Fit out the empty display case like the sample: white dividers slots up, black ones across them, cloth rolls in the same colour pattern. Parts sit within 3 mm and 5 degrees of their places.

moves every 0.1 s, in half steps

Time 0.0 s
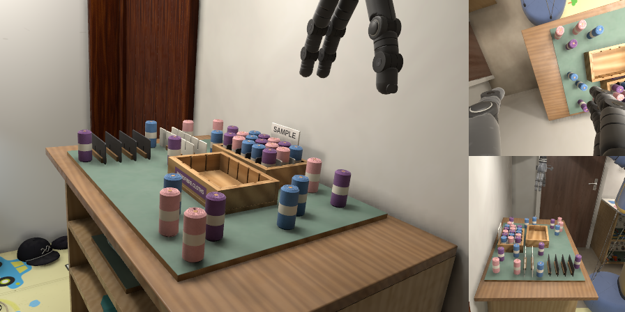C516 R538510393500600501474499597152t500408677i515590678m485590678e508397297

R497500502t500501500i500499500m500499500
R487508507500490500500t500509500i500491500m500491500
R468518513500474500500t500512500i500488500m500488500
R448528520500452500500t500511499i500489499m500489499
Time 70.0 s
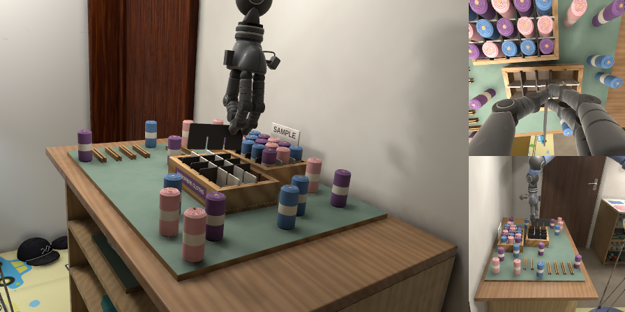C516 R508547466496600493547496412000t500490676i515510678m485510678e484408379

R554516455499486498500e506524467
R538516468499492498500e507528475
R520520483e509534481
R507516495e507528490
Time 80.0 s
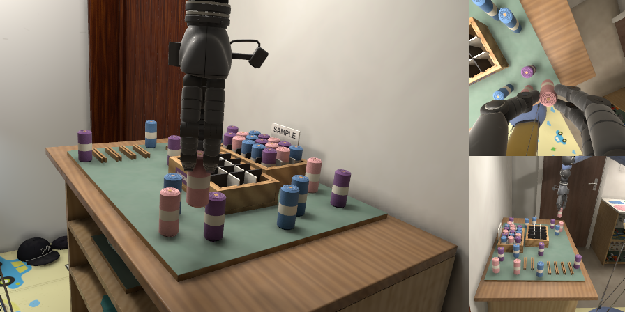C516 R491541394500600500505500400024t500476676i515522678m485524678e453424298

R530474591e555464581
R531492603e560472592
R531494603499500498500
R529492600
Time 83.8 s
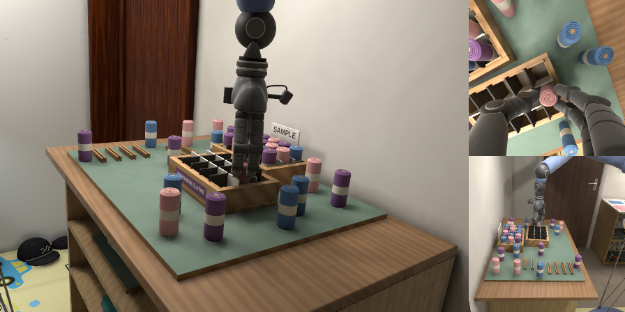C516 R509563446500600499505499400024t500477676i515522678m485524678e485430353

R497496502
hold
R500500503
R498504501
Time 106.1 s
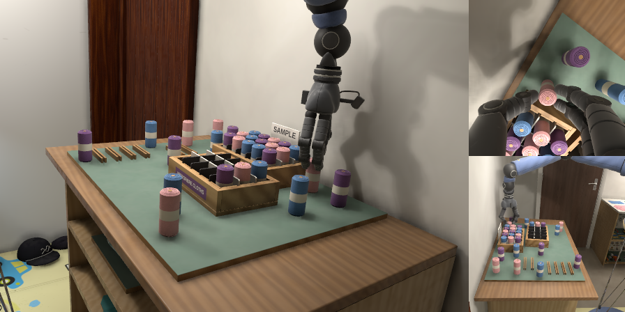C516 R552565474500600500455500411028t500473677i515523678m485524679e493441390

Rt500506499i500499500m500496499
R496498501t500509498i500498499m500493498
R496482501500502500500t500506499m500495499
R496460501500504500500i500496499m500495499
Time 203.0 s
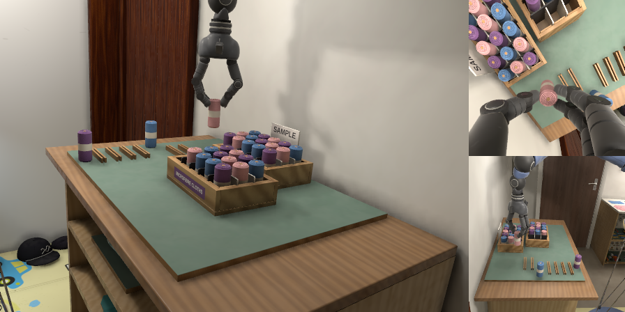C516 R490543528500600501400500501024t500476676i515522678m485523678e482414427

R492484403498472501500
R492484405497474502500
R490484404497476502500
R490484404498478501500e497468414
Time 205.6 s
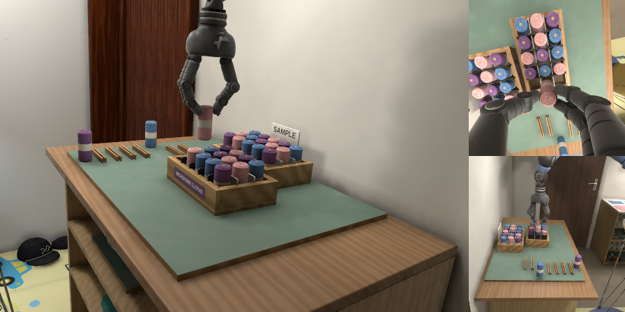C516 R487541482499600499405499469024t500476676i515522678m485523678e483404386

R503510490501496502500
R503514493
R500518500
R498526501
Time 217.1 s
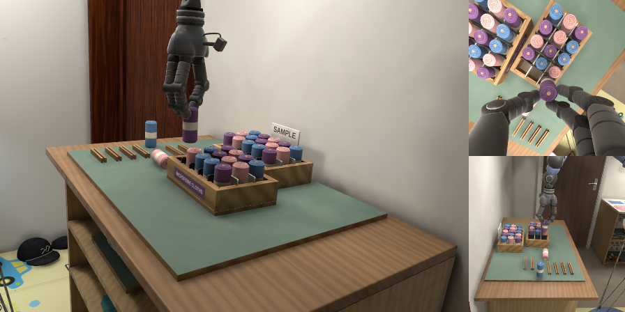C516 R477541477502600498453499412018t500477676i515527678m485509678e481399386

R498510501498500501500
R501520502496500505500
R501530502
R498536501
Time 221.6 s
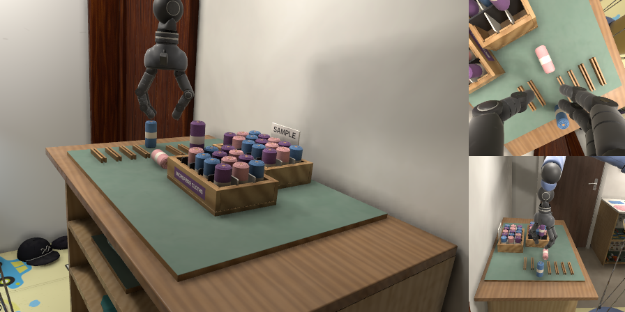C516 R455553523500600499400500506044t500466676i515532678m485533678e483420428

R452506595500560497500e481534584
R456510590500550497500e478530582
R459514583502534499500e476524573
R465518569502518499500
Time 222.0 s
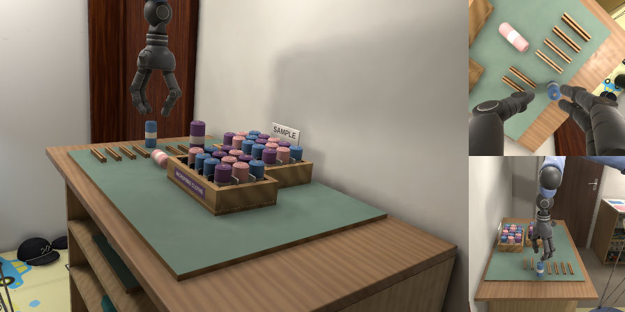C516 R446555543500600499407500538044t500466676i515532678m485533678e478427447

R479522542
R491524519
R496516505
R497506500
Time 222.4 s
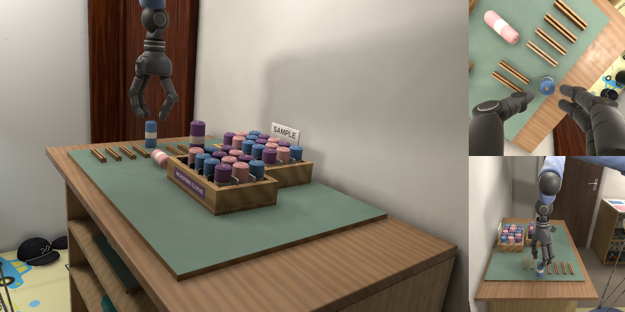C516 R444559547500600499408501539044t500466676i515532678m485533678e476431453

hold
hold
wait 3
R499502498
hold
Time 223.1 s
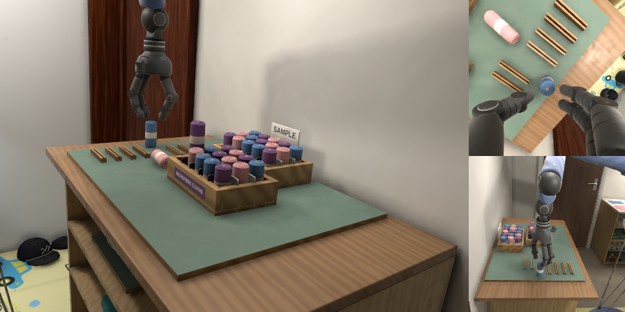C516 R444559547500600499408500539044t500466676i515532678m485533678e477431453

hold
hold
R498516501500502500500t500505500i500495500m500495500
R500532503
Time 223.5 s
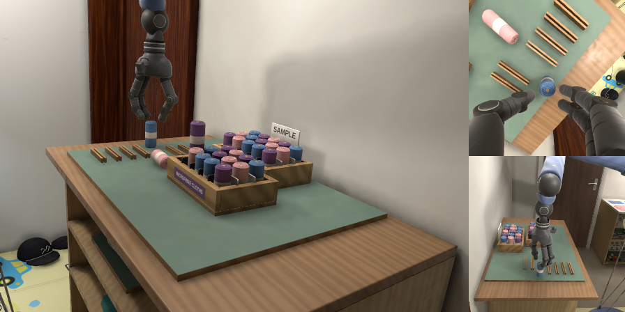C516 R444561547500600499408500540040t500468676i515530678m485531678e477432453

R498534501i500495500
R498526501t500505500i500495500m500495500
R498516501i500495500m500495500
Rt500504500i500495500
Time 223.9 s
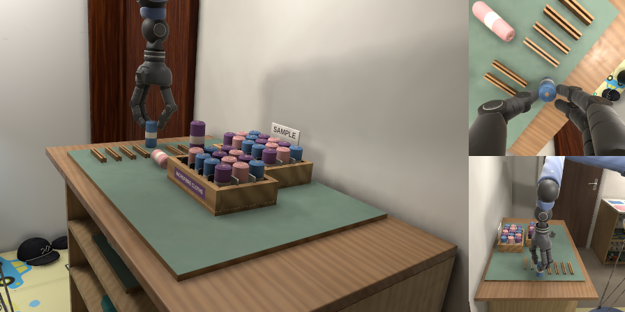C516 R444566547500600499408500540029t500473676i515525678m485525678e477436454

Rt500499500i500499500m500495500
Rt500499500m500496500
Rm500495500
Rm500495500
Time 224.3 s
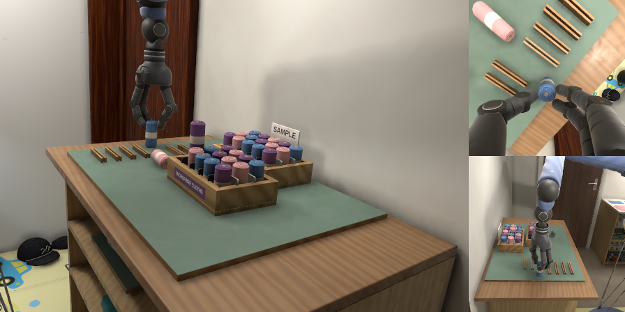C516 R444566547500600499408500540028t500472677i515525678m485520678e477436454

R497502500m500495500
Rm500495500
Rm500495500
Rm500495500
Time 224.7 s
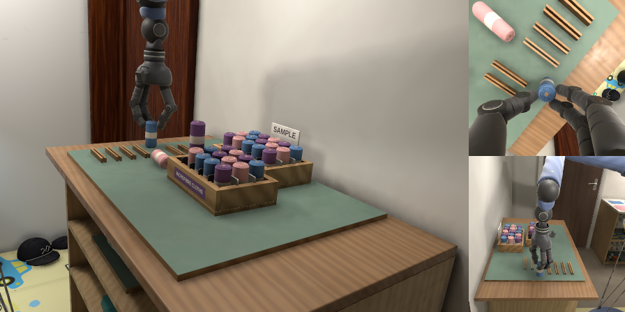C516 R444566547500600499408500540025t500472677i515525678m485514678e477436454

Rm500495500
Rm500495500
Rm500495500
Rt500502499i500498499m500499499
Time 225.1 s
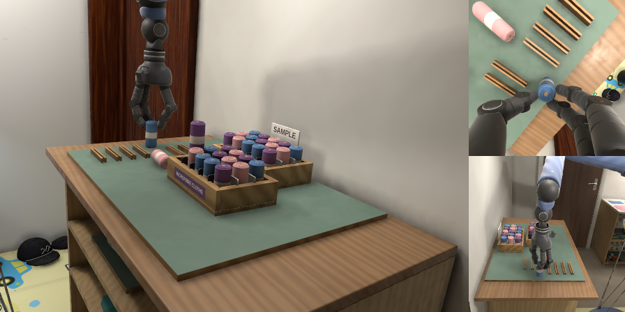C516 R444566547500600499408500540023t500472677i515525678m485510678e477436454

Rt500505499i500496499m500498499
hold
R498502501501500502500t500505499i500496499m500497499
R500498500t500505498i500495498m500496498
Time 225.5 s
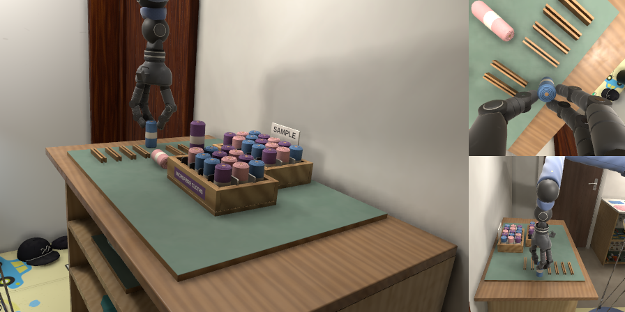C516 R444566547499600500408500540021t500474676i515524678m485510678e477437454

R500480497t500505498i500494498
R506460491t500506498m500496498e501466484
R528454468499502498500i500494499e511456457
R550456442e522458431
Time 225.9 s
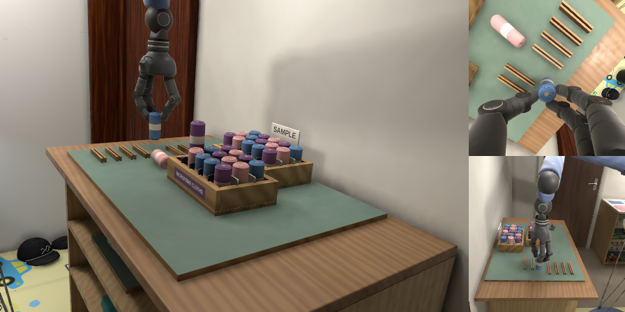C516 R449557542500600500409500540020t500474676i515524678m485509677e478431449

R562460429498502501500e527464414
R565466426e525468414
R569470424498502501500e522470411
R566472426498502501500e517472414
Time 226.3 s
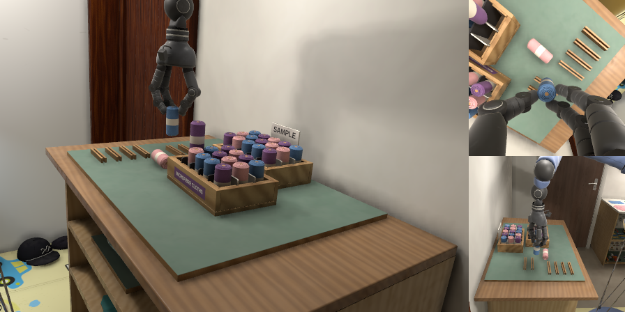C516 R464550525499600500409499542020t500474676i515524678m485509677e484424429

R567470428498504501500e513472417
R568468427e509472420
R566470426498502501500e506472419
R566470426498502501500
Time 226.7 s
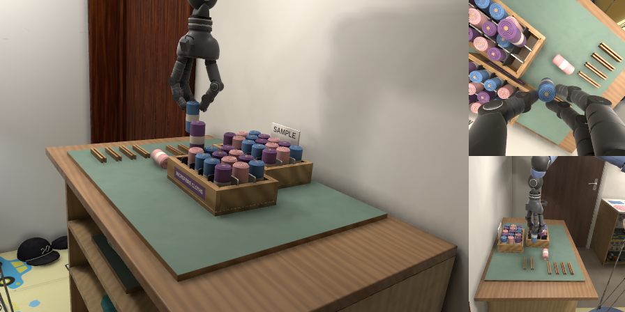C516 R480542508498600499410499544020t500474676i515524678m485509677e487418410

R565474429497502500500
R562478432497502500500
R556484438
R547494449e498490452
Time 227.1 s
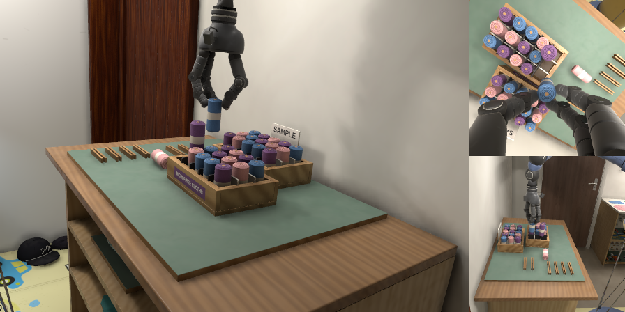C516 R494538493498600499410499544020t500474676i515524678m485509677e487415394

R526512471e499498478
R506524491
R498518501
Ri500493498m500498500
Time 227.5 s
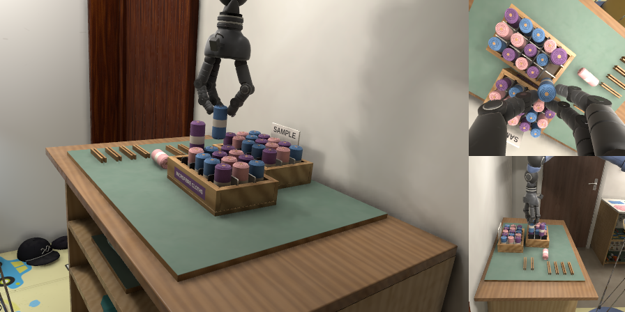C516 R496541491498600498410499544020t500474676i515524678m485509677e487416391

hold
hold
hold
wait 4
R497500502
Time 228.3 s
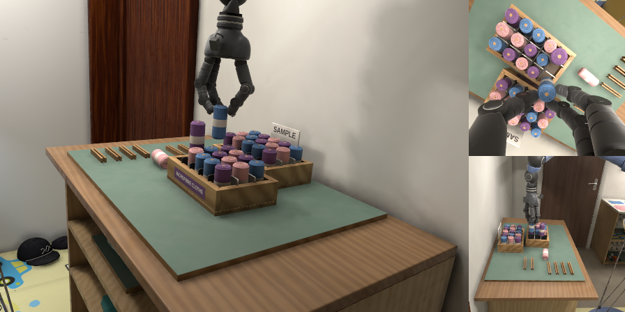C516 R496541491498600498410499544020t500474676i515524678m485509678e487416391

hold
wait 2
R497510500
R498522497500500497500
R499532498
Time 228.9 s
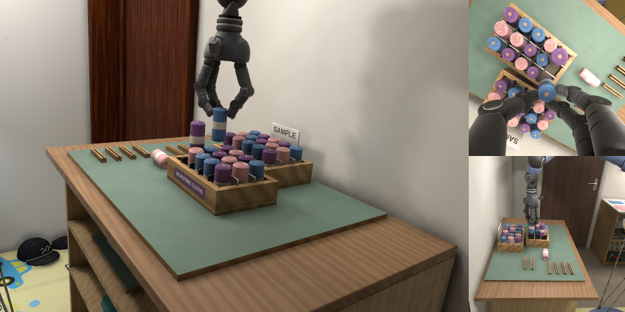C516 R496544490499600498410500544020t500474676i515524678m485509678e488417391

R500536500
R498544501
R496550501
R496548501e506524508
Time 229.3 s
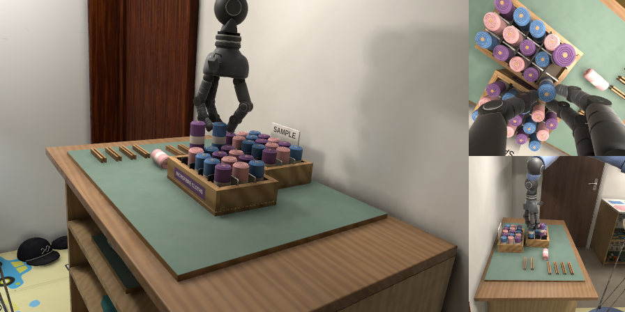C516 R496553490499600498410500544020t500474676i515524678m485509678e489424392

R496544501
R497536502
R497528500
R497520500
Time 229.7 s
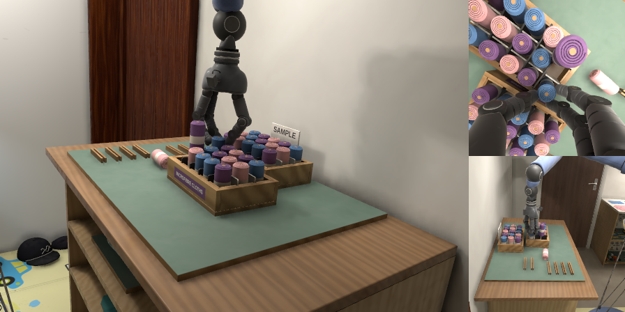C516 R496561490499600498410500544020t500474676i515524678m485509678e491429394

R497514500
R498510501
R498506501
hold
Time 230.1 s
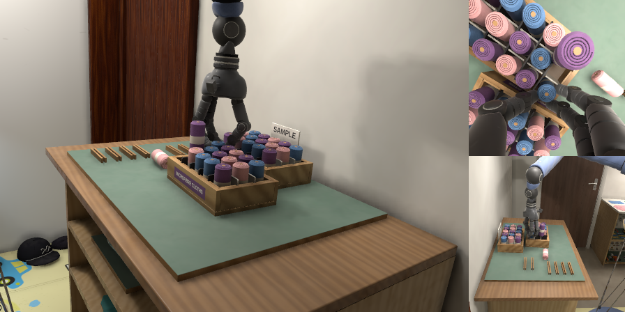C516 R496564490499600498410500544020t500474676i515524678m485509678e491430394

R497502502
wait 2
R498502501t500507498i500491497m500497498
Rt500506499i500492498m500497499
Rt500505499i500494498m500498499
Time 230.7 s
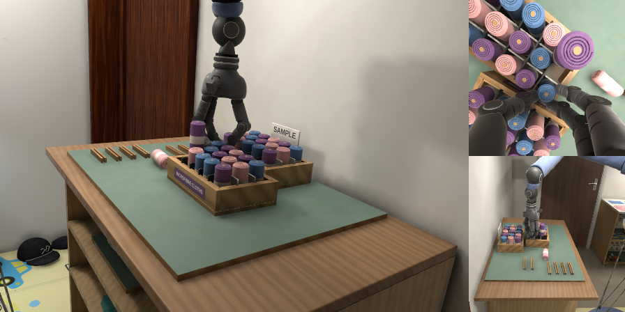C516 R496564490499600498410500544019t500474676i515524678m485508678e491430394

Rt500502500i500498500m500499500
Rt500499500i500501500m500501500
Rt500498500i500502500m500503500
Rt500496500i500503500m500504500
Rt500495500i500505500m500505500
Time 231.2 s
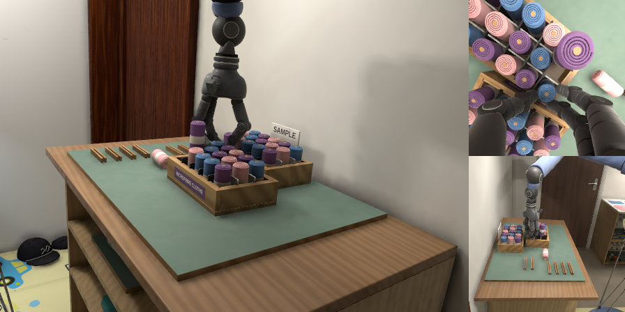C516 R496564490499600498410500544023t500472676i515525678m485511678e491430394

Rt500488500i500511500m500519500
Ri500512500m500520500
Rt500496500i500511500
Rt500503500i500501500
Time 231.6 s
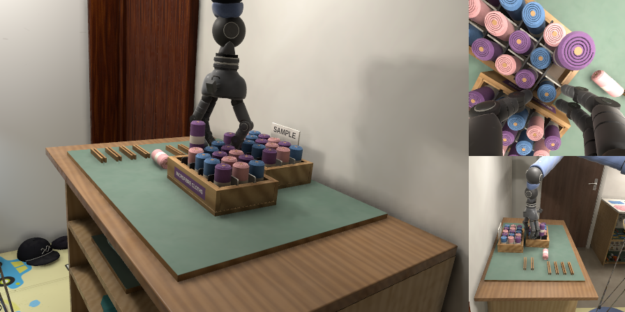C516 R496564490499600498410500544049t500462676i515537678m485529678e491430394

Ri500496500
hold
hold
hold
Ri500499500
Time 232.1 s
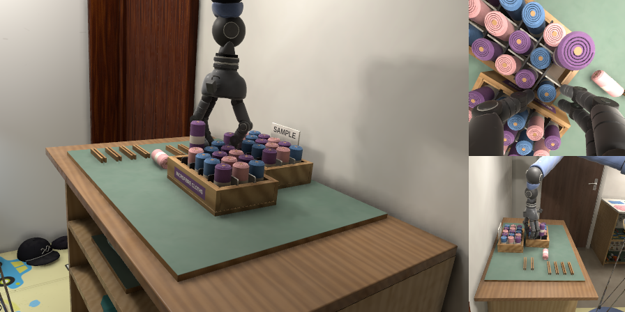C516 R496564490499600498410500544044t500466676i515533678m485532678e491430394

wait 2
R498498501t500504500i500495500m500496500
R500494500502500499500
Rt500504500i500495500m500496500
R498500501502500499500t500504500i500495500m500496500
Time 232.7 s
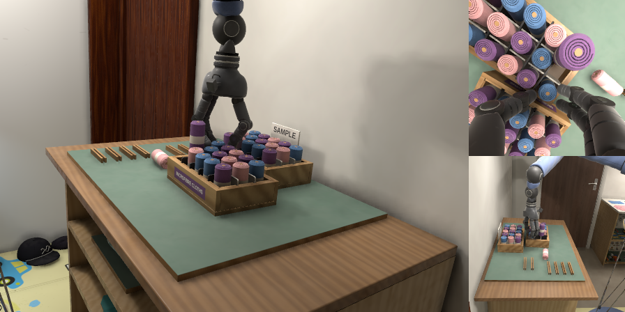C516 R496563490500600499410500544036t500470676i515528678m485528678e491430393

R497502502t500504500i500495500m500496500
Rt500504500i500495500m500496500
Rt500504500i500495500m500496500
Rt500499500i500501500m500496500
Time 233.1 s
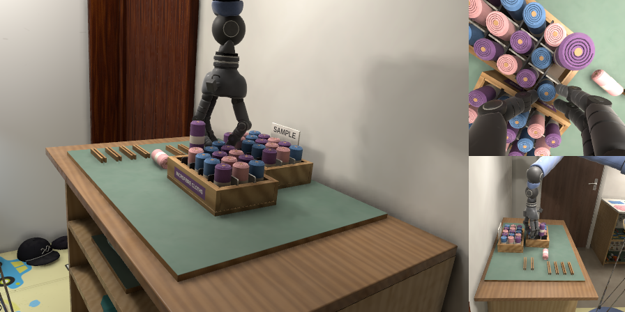C516 R496563490500600500410500544028t500473677i515524678m485523678e491430393

Ri500501500m500496501
Rm500496501
Rm500496500
Rm500494500
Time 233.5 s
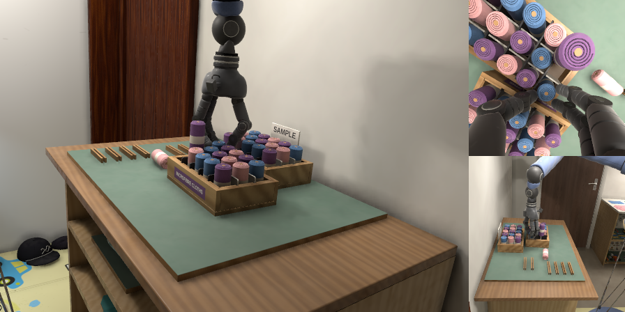C516 R496563490500600500410500544028t500472676i515525678m485519678e491430393

Rm500494500
Rm500495500
Rm500494500
Rm500494500
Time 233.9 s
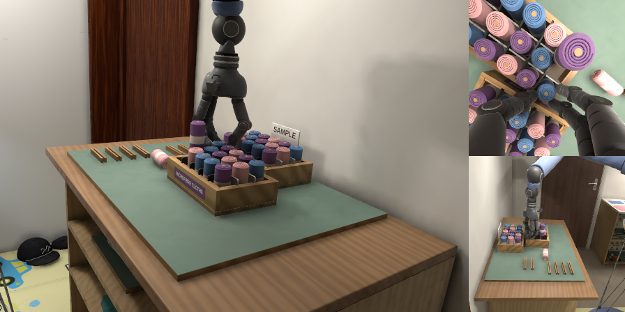C516 R496563490500600500410500544025t500472676i515525678m485512678e491430393

Rm500494500
Rt500502500i500497499m500498499
Rt500506499i500494499m500497498
R498496501t500508498i500493498m500496497
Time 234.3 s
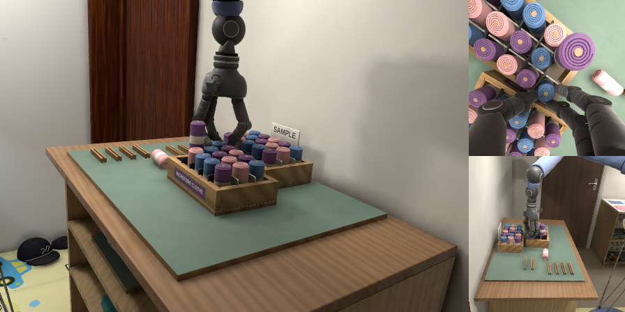C516 R496563490500600500410500544020t500473676i515524678m485508677e491430393

R498480501t500504499i500496499m500499499
R497460502t500504499i500495499m500499500
R496446501t500505498i500494498e491460491
R496438501m500498499e489454491
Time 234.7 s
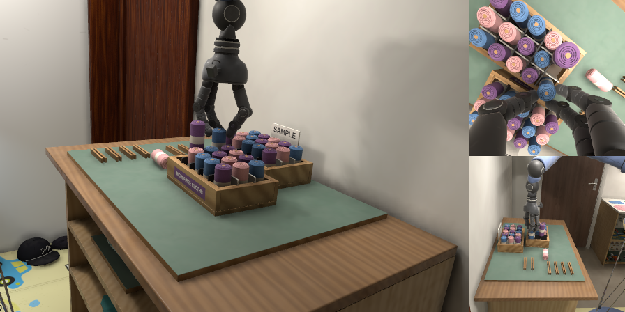C516 R496553490500600500410500544019t500474676i515524678m485508677e490425391

R496430505t500506498i500493498m500497499e488456494
R490434514i500492498e488460501
R473468539500502500500e493478532
R456512563t500507498m500497499
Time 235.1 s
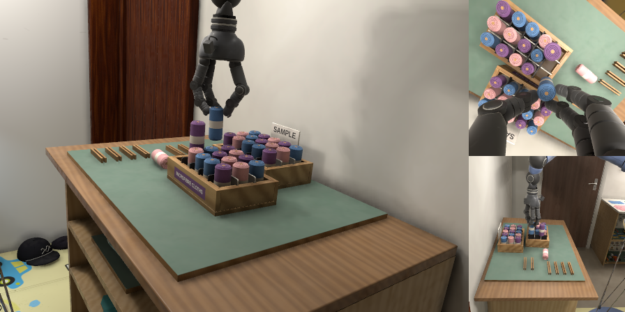C516 R492543496500600500411500545019t500474676i515523678m485507677e488417393

R451540572498502501500t500508498i500491498m500496499
R453556568
R461560555t500508498i500491497
R469554539t500509497i500490496m500496498e502534545
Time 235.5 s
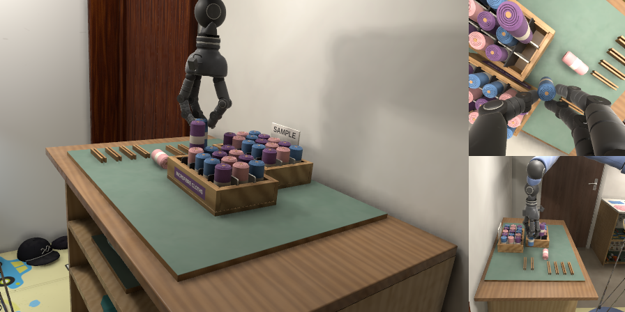C516 R483555509499600499411500546018t500474676i515523678m485506677e489425409

R481542521e501522526
R490532510i500490497
R498516504
hold
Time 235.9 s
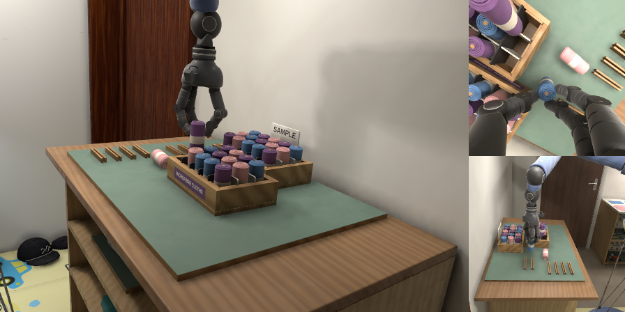C516 R482561511499600499411500546017t500475676i515523678m485506677e489430413

hold
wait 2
R496512501498500501500
R493522500497500502500
R496522501497500502500
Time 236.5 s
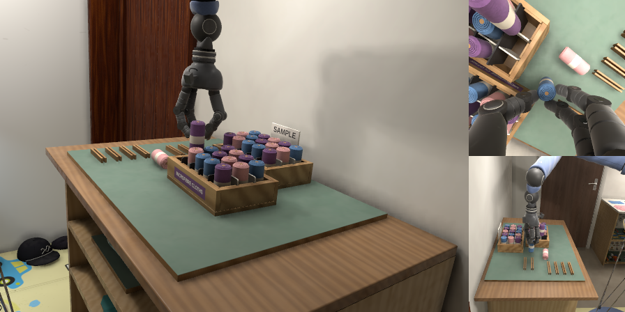C516 R481563511498600498411499546017t500475676i515523678m485506677e489431414

R497518502
R498514501
R498510501
hold
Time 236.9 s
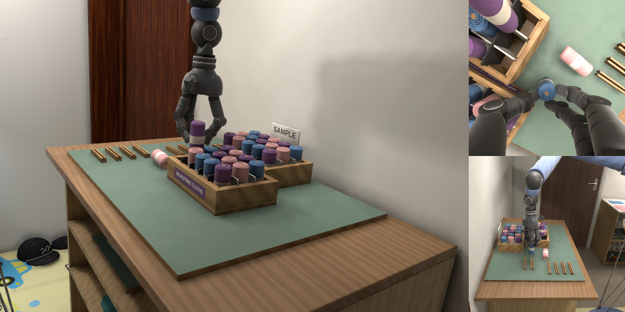C516 R481566511498600498411499546017t500475676i515523678m485506677e489434415

hold
Rt500507498i500492497m500498499
Rt500502500i500497500m500499500
Rt500499500i500501500m500501500
Rt500498500i500502500m500502500
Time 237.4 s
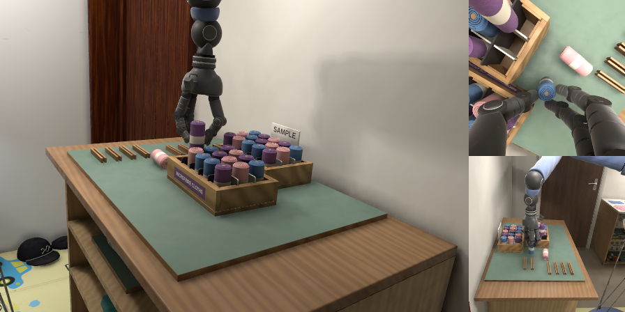C516 R481566511498600498411499546020t500473676i515525678m485506677e489433415

Rt500497500i500503500m500504500
Rt500496500i500504500m500505500
Rt500490500i500510500m500520501
Rt500493500i500506500m500523501
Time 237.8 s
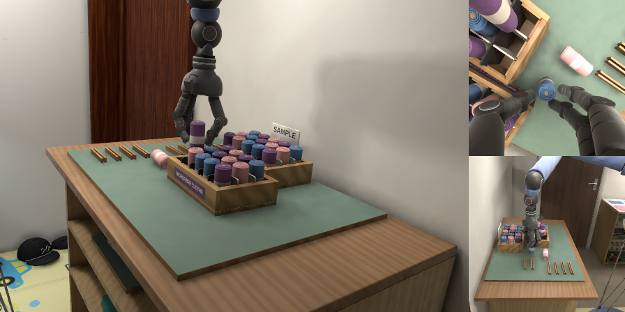C516 R481566511498600498411499546036t500466676i515531678m485518677e489434415

Rt500497500
Rt500501500
hold
hold
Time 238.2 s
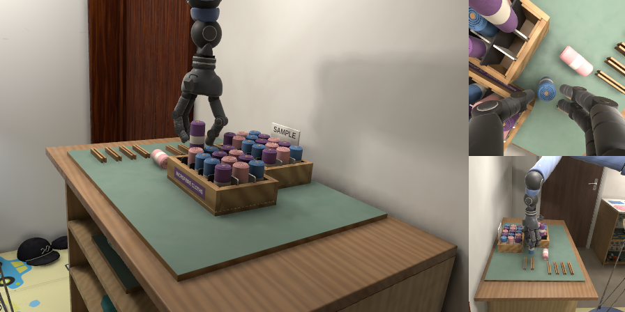C516 R481566511498600498411499546044t500465676i515533678m485532678e489434415

R497480500
R498456497500496500500
R498436484500480500500e491440474
R499426464502462499500
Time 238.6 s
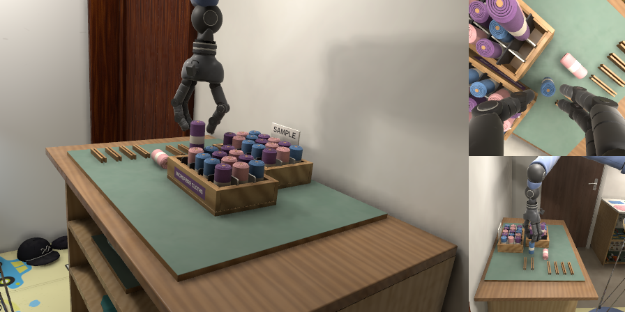C516 R481555508499600498407499536044t500466676i515533678m485532678e488426412

R502436434502446499500
R505452413500434500500
R505458403501428502500e488440403
R503462404501432502500e484444401
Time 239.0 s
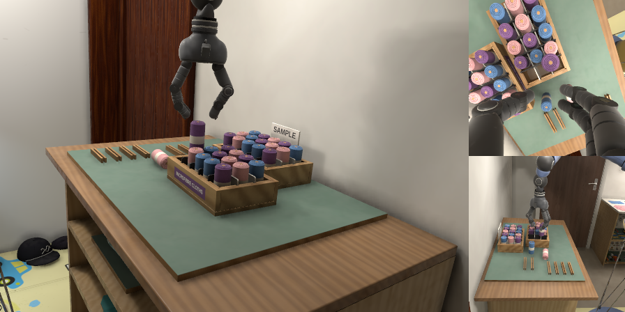C516 R483543489500600500401500486044t500466676i515533678m485532678e486413394

R503468414501448502500e482458410
R502482430500466500500
R501504460500484500500
R500520483
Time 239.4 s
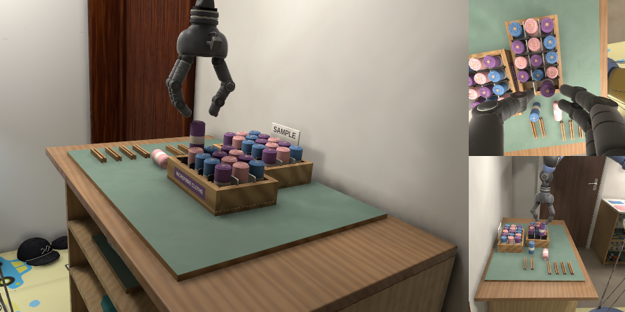C516 R484541476500600501406500465044t500466676i515533678m485532678e484408378

R499518498
hold
hold
hold
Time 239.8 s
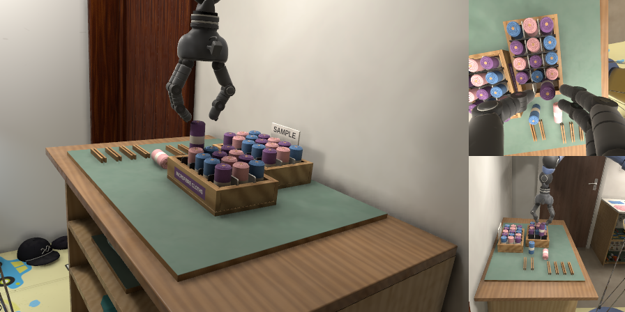C516 R484543476500600500406500465044t500466676i515533678m485532678e484409378

hold
hold
R498514504497498500500t500504500i500495499m500496500
R499526506m500495500
